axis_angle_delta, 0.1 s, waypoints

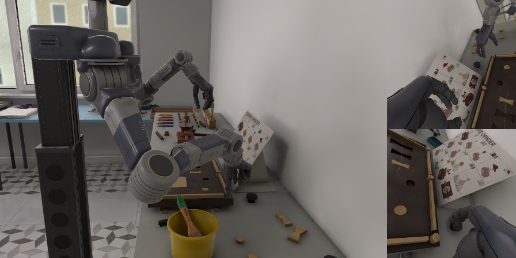R 480 -85 93, 1 3 -100, 54 84 3, 83, tips 15 -2 125, 25 96 127, 7 96 126, -10 41 63, -22 40 57. L 406 265 312, 1 0 -100, -77 64 -1, 21, tips 15 -29 124, 24 -65 126, 7 -65 126, -10 -40 66, -21 -39 60. Base. Camera 243 -1007 555, 10 96 -26, 100 -9 2

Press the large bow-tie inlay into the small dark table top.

right position: 5.0 -4.6 -0.7; rotation: -0.88 0.30 0.37 1.1; gripper: 9.1; thumb: 0.0 -0.5 -0.1; index: -0.1 0.5 -0.1; middle: 0.0 0.4 -0.1; ring: 0.0 0.0 0.2; little: 0.0 0.0 0.2
left position: 0.0 0.1 -0.1; rotation: -0.12 0.97 0.22 0.5; gripper: 2.1; thumb: 0.0 0.0 0.0; index: -0.1 0.1 0.0; middle: 0.0 0.0 0.0; ring: 0.0 0.0 0.0; little: 0.0 0.0 0.0
base: 0.0 0.0 0.0
